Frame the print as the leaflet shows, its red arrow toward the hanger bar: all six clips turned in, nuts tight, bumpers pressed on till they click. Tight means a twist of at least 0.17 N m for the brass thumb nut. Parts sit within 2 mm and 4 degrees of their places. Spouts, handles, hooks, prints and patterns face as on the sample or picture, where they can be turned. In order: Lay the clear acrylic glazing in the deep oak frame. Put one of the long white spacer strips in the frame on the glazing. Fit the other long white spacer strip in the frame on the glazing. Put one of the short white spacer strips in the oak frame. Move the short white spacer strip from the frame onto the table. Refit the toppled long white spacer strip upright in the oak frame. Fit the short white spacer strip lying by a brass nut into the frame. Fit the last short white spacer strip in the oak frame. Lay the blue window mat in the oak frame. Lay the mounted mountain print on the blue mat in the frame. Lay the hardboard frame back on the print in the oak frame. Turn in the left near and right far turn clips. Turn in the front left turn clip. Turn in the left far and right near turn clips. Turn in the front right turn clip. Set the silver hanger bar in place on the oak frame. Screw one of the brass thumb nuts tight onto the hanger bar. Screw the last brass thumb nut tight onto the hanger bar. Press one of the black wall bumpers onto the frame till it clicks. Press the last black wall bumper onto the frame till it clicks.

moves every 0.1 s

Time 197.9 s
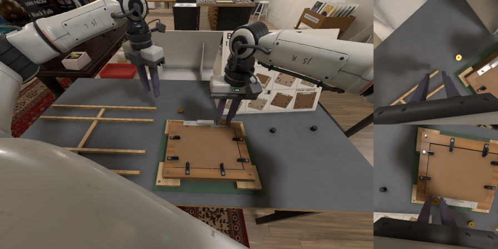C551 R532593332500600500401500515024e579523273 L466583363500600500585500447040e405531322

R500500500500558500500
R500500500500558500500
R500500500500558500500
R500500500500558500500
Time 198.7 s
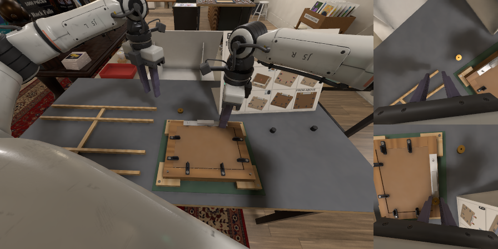C551 R532593332500600500534500594024e577519273 L466583363500600500585500447040e405531322

R500500500500558501500
R500500500500558500500e497491499
R500500500500558500500
R500500500500558500500
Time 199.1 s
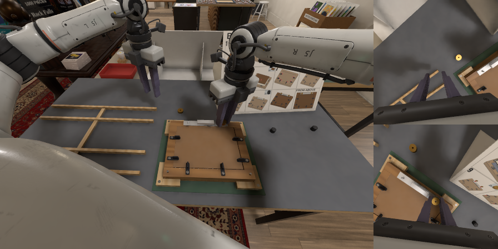C551 R532593332500600500595500532024e577516272 L466583363500600500585500447040e405531322

R500500500500557500500
R500500500500558500500
R500500500500558500500
R500500500500558500500
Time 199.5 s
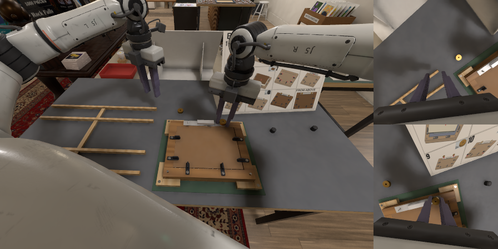C551 R532593332500600500585500447024e575513272 L466583363500600500585500447040e405531322

R500500500500558500500
R500500500500558500500
R500500500500558500500e495489498
R500500500500558500500
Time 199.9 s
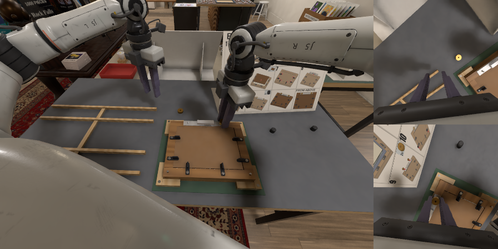C551 R532594332500600500513500401024e573510272 L466583363500600500585500447040e405531322

R500500500500558500500
R500500500500558500500
R500500500501553500500
R500500500501533500500
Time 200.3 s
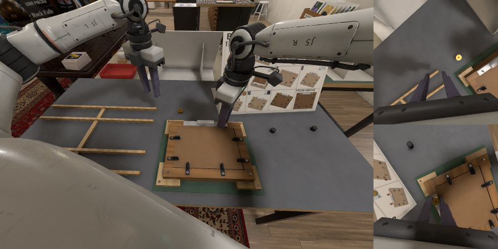C551 R532594332500600500437500422024e571506271 L466583363500600500585500447040e405531322

R500500500500512500500
hold
hold
R500500500500497500510
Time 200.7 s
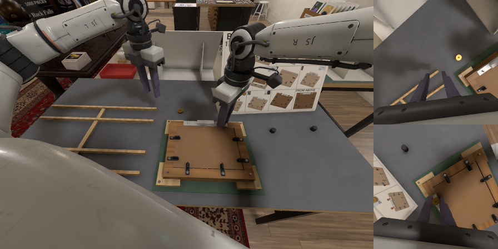C551 R532594332500600500434500425024e571505271 L466583363500600500585500447040e405531322

R500500500500490500508
R500500500500471500500
R500500500500452500500
R500500500500444500500
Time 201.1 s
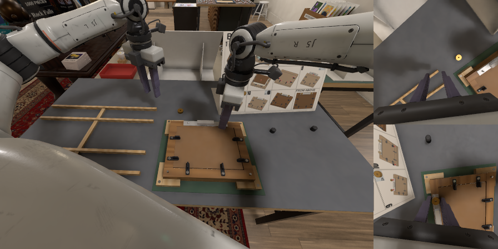C551 R532594332500600500481500402032e572508271 L466583363500600500585500447040e405531322

R500500500500442500500
R500500500500442500500
R500500500500442499500
R500500500500442500500
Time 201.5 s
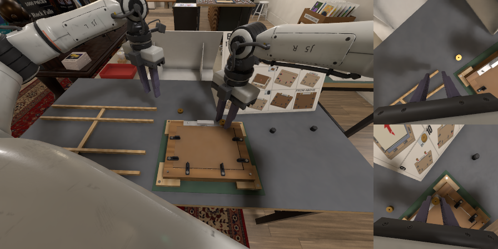C551 R532593332500600500564500423032e574512272 L466583363500600500585500447040e405531322

R500500500500442500500
R500500500501442500500
R500501500500442500500e502504500
R500500500500442500500
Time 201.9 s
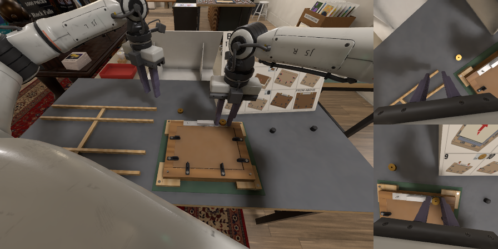C551 R532593332500600500600500502032e576515272 L466583363500600500585500447040e405531322

R500500500500442500500
R500500500500442500500
R500500501500442500500
R500500500500442500500
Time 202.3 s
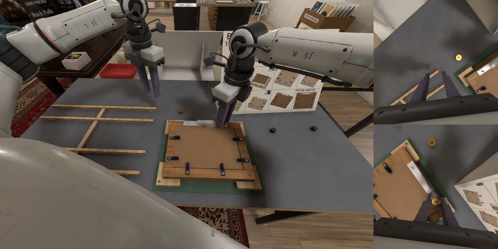C551 R532593332500600500562500579032e577518272 L466583363500600500585500447040e405531322

R501500500500442500500
R500500500500442500500
R500501500500442500500
R500500500500442500500
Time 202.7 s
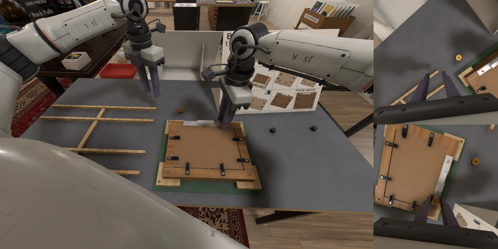C551 R532593332500600500478500597032e578521273 L466583363500600500585500447040e405531322

R500500500500442499500
R500500500500442499500
R500500499500442500500
R500500500500442500500
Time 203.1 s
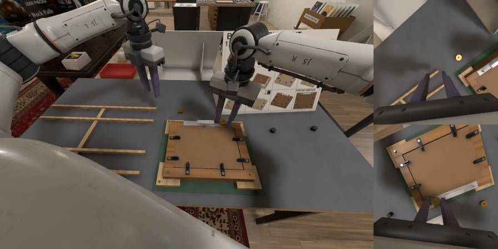C551 R532593332500600500410500544032e579523273 L466583363500600500585500447040e405531322

R500500500500442500486e499501501
R500500500500442500500
R500500500500447500500
R500500500500470499500
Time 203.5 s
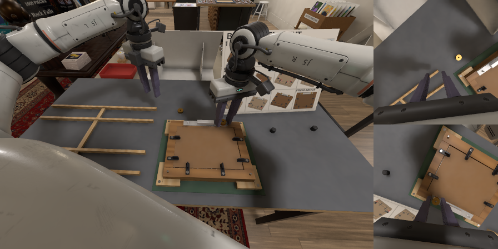C551 R532593332500600500406500466023e579524273 L466583363500600500585500447040e405531322

R500500500500498499500
R500500500500526500500
R500500500500548500500
R500500500500557500494
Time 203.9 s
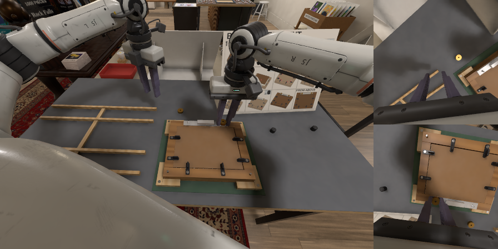C551 R532593332500600500401500514022e578523273 L466583363500600500585500447040e405531322

R500500500500558500500
R500500500500558500500
R500500500500558500500e499493499
R500500500500558500500
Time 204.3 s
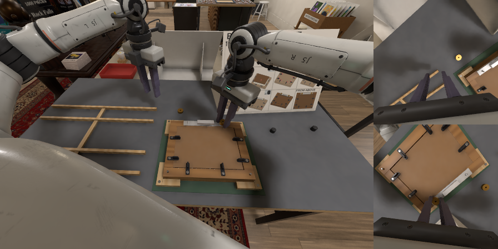C551 R532593332500600500448500585022e578522273 L466583363500600500585500447040e405531322

R501500500500558500500
R501500500500558500500
R501500500500558500500
R501500500501558500500
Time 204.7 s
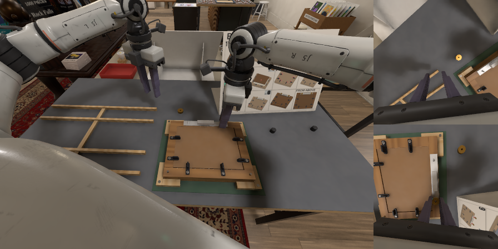C551 R532593332500600500533500594022e577520273 L466583363500600500585500447040e405531322

R501500500501558500500
R501500499500558500500e499491498
R501500499500558500500
R500500499500558500500
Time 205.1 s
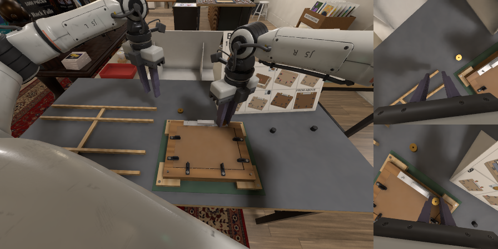C551 R532593332500600500594500533022e577517272 L466583363500600500585500447040e405531322

R500500499500558500500
R500500499500558500500
R500500499500558500500
R500500499500558500500
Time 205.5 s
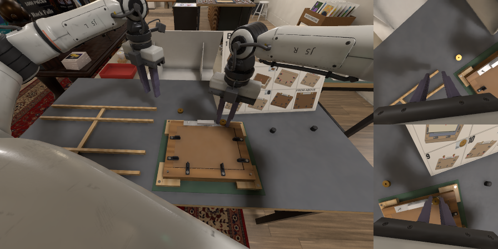C551 R532593332500600500585500448022e576514272 L466583363500600500585500447040e405531322

R500500499500558500500
R500500500500558500500
R500500500500558500500e494489498
R500500500500558500500
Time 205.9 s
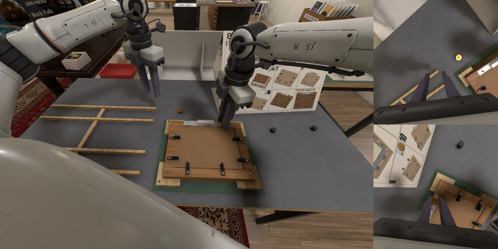C551 R532593332500600500513500401022e574510272 L466583363500600500585500447040e405531322

R500500500500558500500
R499500500500558500500
R499500500500554500500
R500500500500533500500
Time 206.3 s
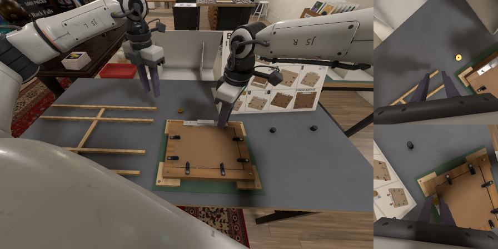C551 R532593332500600500437500422022e571506271 L466583363500600500585500447040e405531322

R500500500500511500500
hold
hold
R500500500500497500510
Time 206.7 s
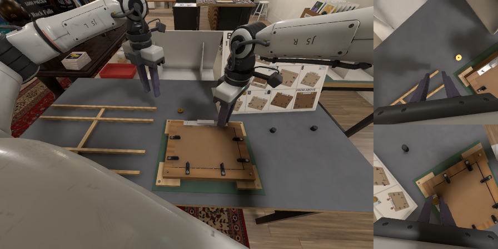C551 R532593332500600500435500424022e571506271 L466583363500600500585500447040e405531322

R500500500500491500500
R500500500500471500500
R500500500500452500500
R500500500500444500500
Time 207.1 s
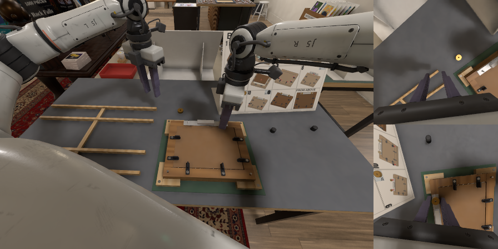C551 R532593332500600500481500402032e572508271 L466583363500600500585500447040e405531322

R500500500500442500500
R500500500500442500500
R500500500500442500500
R500500500500442500500
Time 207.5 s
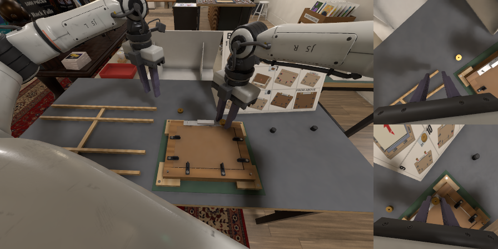C551 R532593332500600500565500424032e575512272 L466583363500600500585500447040e405531322

R500500500501442500500
R500500500501442500500
R500501500500442500500e502505501
R500500501500442500500
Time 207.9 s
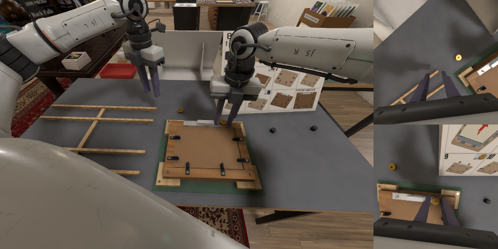C551 R532594332500600500600500502032e577515272 L466583363500600500585500447040e405531322

R500500500500442500500
R501500500500442500500
R500500500500442500500
R500500500500443500500
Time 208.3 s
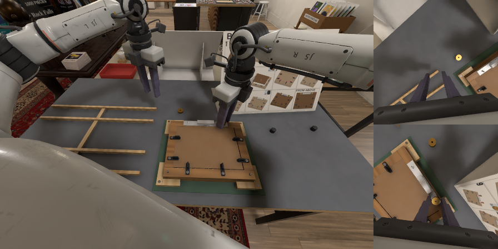C551 R532594332500600500561500579032e578518272 L466583363500600500585500447040e405531322

R500500500500442500500
R500500500500442499500
R500501500500442499500
R499500500500442500500
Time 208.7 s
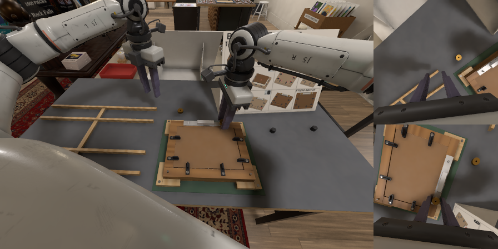C551 R532594332500600500477500597032e578521273 L466583363500600500585500447040e405531322

R500500500500442500500
R500500500500442500500
R500500499500442500500
R500500500500442500500e500500500
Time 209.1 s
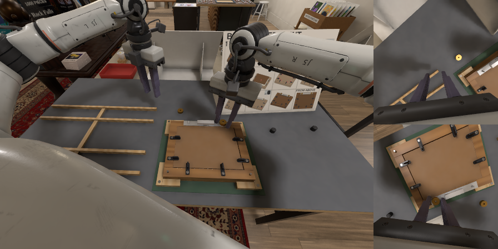C551 R532593332500600500410499544032e579523273 L466583363500600500585500447040e405531322

R500500500500442499485
R500500500500442499500
R500500500500447500500
R501500500500470500500
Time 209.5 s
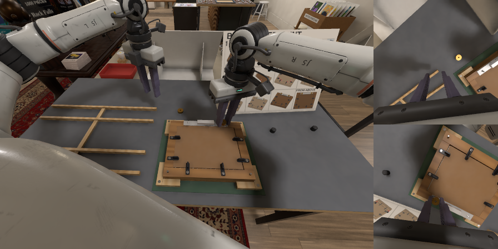C551 R532593332500600500406500466022e579524273 L466583363500600500585500447040e405531322

R500500500500497500500
R500500500500526500500
R500500500500548500494
R500500500500556500500
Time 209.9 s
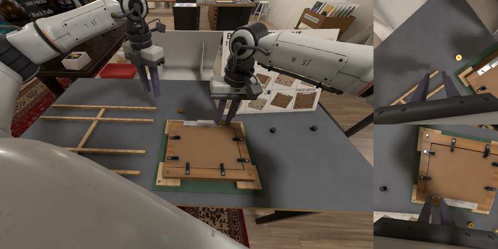C551 R532593332500600500401500513022e579523273 L466583363500600500585500447040e405531322

R501500500500557500500
R501500500500558500500
R501500500500558500500
R501500500500557501500e499493500
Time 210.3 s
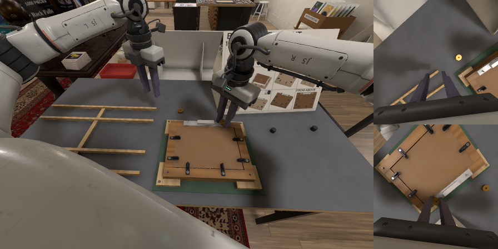C551 R532593332500600500447500585022e578522273 L466583363500600500585500447040e405531322

R501500500500557501500
R501500500500558500500
R501500500500558500500
R501500500500557500500
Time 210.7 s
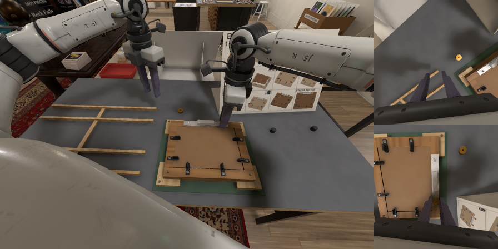C551 R532593332500600500531500595022e578520273 L466583363500600500585500447040e405531322

R501500500500553500500
R501500499500533500500
R501500499500512500500
hold
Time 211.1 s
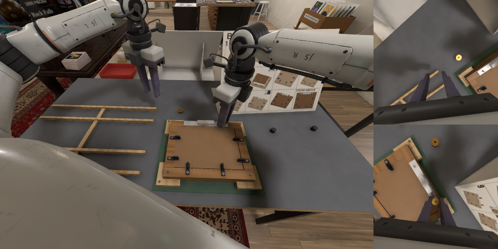C551 R532593332500600500566500575022e578519272 L466583363500600500585500447040e405531322

hold
R500500500500524500500
R500500500500548500500
R500500500500556500500
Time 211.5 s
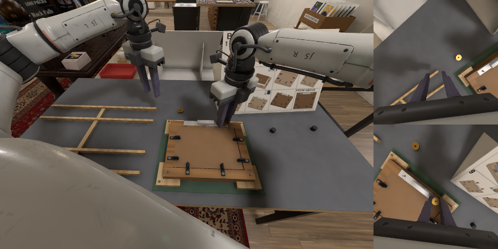C551 R532594332500600500592500538022e577518272 L466583363500600500585500447040e405531322

R500500500500555500500e497491499
R500500500500498500500
hold
hold
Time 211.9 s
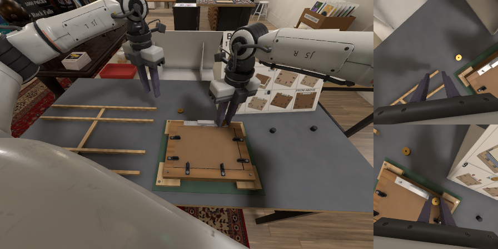C551 R532594332500600500595500530022e577517272 L466583363500600500585500447040e405531322

hold
hold
R500500500500524500500
R500500500500544500500
R500500500500533500500
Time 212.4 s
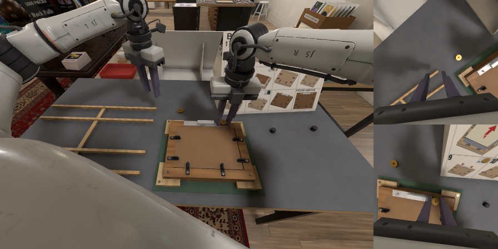C551 R532594332500600500600500493024e577516272 L466583363500600500585500447040e405531322

R500500500500513500500
hold
hold
R500500500500500500512
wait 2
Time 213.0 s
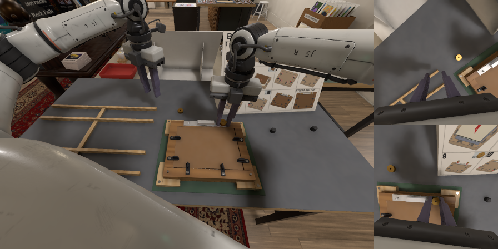C551 R532594332500600500599500488024e577515272 L466583363500600500585500447040e405531322

hold
hold
hold
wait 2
R500493500 L507501498500492500500
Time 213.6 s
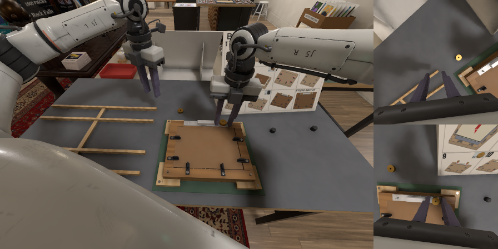C551 R532593332500600500599500488036e577515272 L466583363500600500586500448040e405531322

R502486500 L515502496500482500500
R512482500 L526502494500471500500
R525483500500499500500 L534503493500461500500
R539489499500498500500 L539504492500456501500
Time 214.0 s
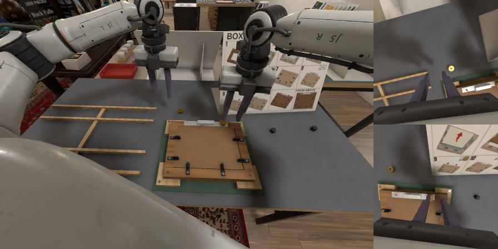C551 R540586332500600500599500489036e580512270 L478585360500600500600500495040e411531325

R550496499500497500500 L538504491500456501500
R555500499500497500500 L532505492500462500500
R556501498500497500500 L524508495500471500500
R555500498499497499500 L514511497500483500500
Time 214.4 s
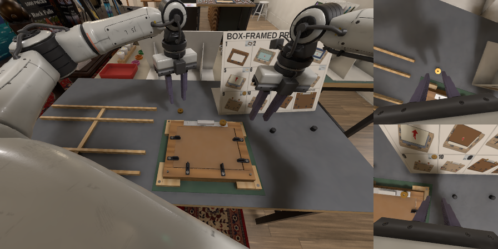C551 R564586331499600500600501493036e593513263 L491588357499600500590501545040e422532329

R554501499499498499500 L506512499
R543504500500498500500 L501510500500499499500
R531506499 L499506500
R516509500500499499500 L499503500
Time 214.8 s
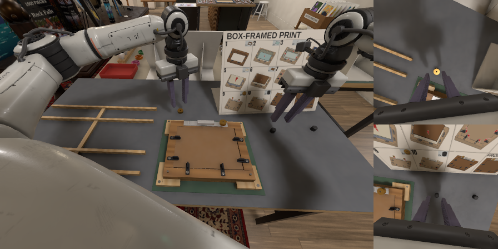C551 R581588330499600500600501496036e600516258 L492591357500600500588500547040e423534329

R505511500
R500510500
R500506500
hold
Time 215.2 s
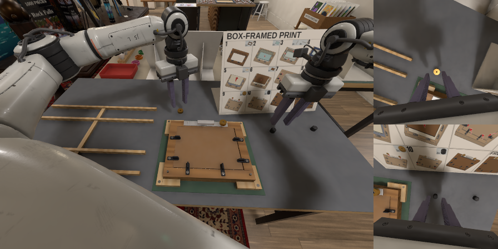C551 R582591330500600500600500496036e601517258 L492591357500600500588500547040e423534329

hold
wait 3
L501504500
L501508500
L502514500
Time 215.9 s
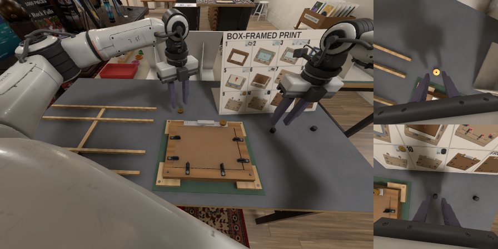C551 R581591330500600500600500496036e601517258 L492593357500600500588500547040e423535329

L502519500
L501520500
L500518501501499500500
L500512501
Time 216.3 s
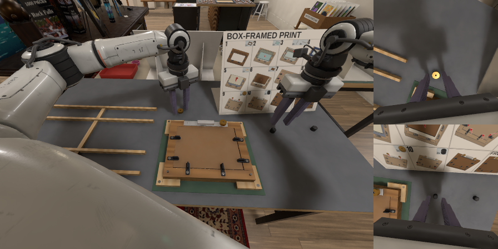C551 R581591330500600500600500496036e601517258 L493601357500600500588500547040e423538329

L500507500500500500500
hold
hold
L500500500500500500468
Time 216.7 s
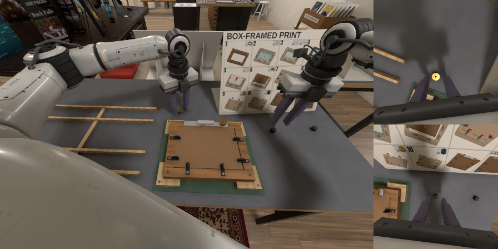C551 R581591331500600500600500496036e601517258 L493603357500600500588500547040e423539329

hold
hold
hold
hold
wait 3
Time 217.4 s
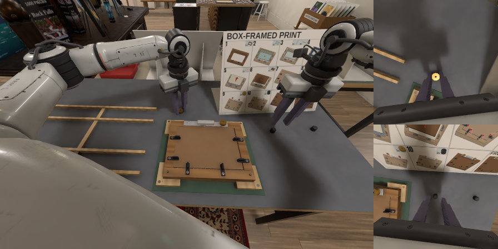C551 R581591330500600500600500496036e601517258 L493603357500600500588500547023e423539329

L500493500
L500484500e501490501
L500473499
L501467498500499500500
